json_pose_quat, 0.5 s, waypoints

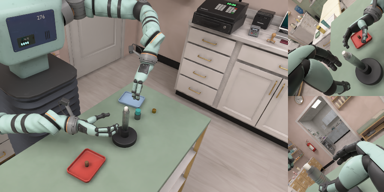R 511 -20 122, 34 94 0, 94 -34 0, 52, tips 12 6 105, 18 72 105, 3 71 105. L 530 101 187, 2 -4 -100, -40 92 -5, 34, tips 13 -16 105, 20 -62 106, 6 -63 105. Base. Camera 887 -429 664, -42 68 -61, 80 59 10
{"right": {"position": [0.511, -0.020, 0.122], "rotation": [0.408, -0.578, -0.406, -0.579], "gripper": 0.052, "thumb": [0.012, 0.006, 0.105], "index": [0.018, 0.072, 0.105], "middle": [0.003, 0.071, 0.105]}, "left": {"position": [0.530, 0.101, 0.187], "rotation": [0.005, -0.203, 0.979, -0.022], "gripper": 0.034, "thumb": [0.013, -0.016, 0.105], "index": [0.020, -0.062, 0.106], "middle": [0.006, -0.063, 0.105]}, "base": [0.000, 0.000, 0.000]}

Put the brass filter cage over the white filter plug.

{"right": {"position": [0.511, -0.019, 0.122], "rotation": [0.408, -0.578, -0.406, -0.578], "gripper": 0.053, "middle": [0.003, 0.070, 0.105]}, "left": {"position": [0.532, 0.244, 0.044], "rotation": [-0.001, -0.302, 0.953, -0.001], "gripper": 0.035, "middle": [0.005, -0.064, 0.106]}}
